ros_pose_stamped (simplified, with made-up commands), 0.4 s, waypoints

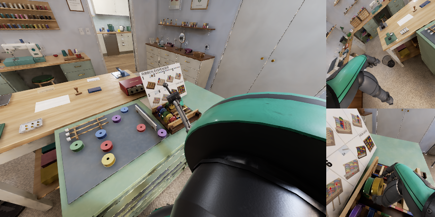R 469 -604 75, 49 -10 -87, -19 -98 0, 33, tips 15 13 124, 15 78 126, 6 45 62, -10 42 56, -22 41 51. L 396 451 455, 0 0 -100, -100 0 0, 96, tips 15 12 123, 21 -106 124, 4 -106 125, -13 -107 122, -28 -104 102. Base. Head -48 37. Camera 102 -65 563, 50 -59 -63, -74 -67 4
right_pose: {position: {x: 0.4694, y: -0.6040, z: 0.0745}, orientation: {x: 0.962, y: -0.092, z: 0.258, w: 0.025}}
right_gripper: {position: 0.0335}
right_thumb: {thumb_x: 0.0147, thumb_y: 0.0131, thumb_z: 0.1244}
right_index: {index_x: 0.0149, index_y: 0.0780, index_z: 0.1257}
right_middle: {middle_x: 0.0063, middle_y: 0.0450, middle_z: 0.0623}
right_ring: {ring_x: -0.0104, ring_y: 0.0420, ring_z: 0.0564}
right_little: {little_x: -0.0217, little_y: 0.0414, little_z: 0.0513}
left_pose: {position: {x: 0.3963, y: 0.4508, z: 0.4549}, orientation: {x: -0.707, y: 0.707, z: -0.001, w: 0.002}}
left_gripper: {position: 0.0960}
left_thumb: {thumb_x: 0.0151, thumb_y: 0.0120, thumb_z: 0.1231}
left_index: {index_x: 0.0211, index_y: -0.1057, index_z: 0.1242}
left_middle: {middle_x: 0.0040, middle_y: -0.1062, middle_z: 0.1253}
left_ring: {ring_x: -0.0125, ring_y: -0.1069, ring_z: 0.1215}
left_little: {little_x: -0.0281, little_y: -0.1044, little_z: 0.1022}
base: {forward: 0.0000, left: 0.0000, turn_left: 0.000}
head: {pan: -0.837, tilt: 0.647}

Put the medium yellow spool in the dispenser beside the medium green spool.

right_pose: {position: {x: 0.4648, y: -0.6031, z: 0.0648}, orientation: {x: 0.943, y: -0.090, z: 0.318, w: 0.033}}
right_gripper: {position: 0.0182}
right_thumb: {thumb_x: 0.0153, thumb_y: 0.0253, thumb_z: 0.1232}
right_index: {index_x: 0.0159, index_y: 0.0661, index_z: 0.1243}
right_middle: {middle_x: 0.0064, middle_y: 0.0450, middle_z: 0.0623}
right_ring: {ring_x: -0.0106, ring_y: 0.0423, ring_z: 0.0562}
right_little: {little_x: -0.0213, little_y: 0.0414, little_z: 0.0512}
left_pose: {position: {x: 0.3963, y: 0.4510, z: 0.4548}, orientation: {x: -0.706, y: 0.708, z: -0.001, w: 0.002}}
base: {forward: 0.0000, left: 0.0001, turn_left: 0.000}
